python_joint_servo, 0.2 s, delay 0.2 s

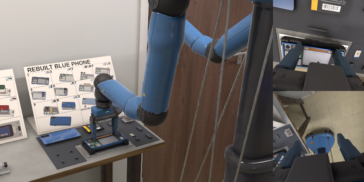R joints -15 42 72 0 -114 15, 634 -67 255, 0 0 -100, 0 -100 0, 94. L joints 13 2 94 0 -96 -3, 438 297 42, 0 -1 -100, 18 -98 1, 85. Torso joints 830. Base. Camera -828 669 764, 86 -35 -37, -36 -93 3
right.servo_j([-0.261, 0.724, 1.260, 0.000, -1.985, 0.261])
right.gripper.move(0.094)
left.servo_j([0.229, 0.028, 1.643, 0.007, -1.671, -0.051])
left.gripper.move(0.085)
torso.move(0.830)
base.move(0.000, 0.000, 0.000)

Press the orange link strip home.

right.servo_j([-0.261, 0.724, 1.262, 0.000, -1.986, 0.261])
left.servo_j([0.225, 0.052, 1.625, -0.001, -1.766, -0.048])
left.gripper.move(0.045)
